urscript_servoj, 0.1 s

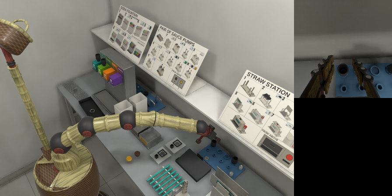R joints 36 54 15 38 33 44 -53, 867 -488 113, 64 -1 -77, -2 -100 0, 48. Torso joints 155. Base. Camera -144 -1072 1398, 46 60 -65, 78 -62 -2
servoj([0.6358, 0.9394, 0.2625, 0.6570, 0.5697, 0.7659, -0.9284])
rq_move(162)
set_torso([0.155])
set_base([0.000, 0.000, 0.0000])

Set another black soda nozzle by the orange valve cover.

servoj([0.6358, 0.9434, 0.2691, 0.6577, 0.5761, 0.7559, -0.9375])
set_base([0.000, 0.000, -0.0001])
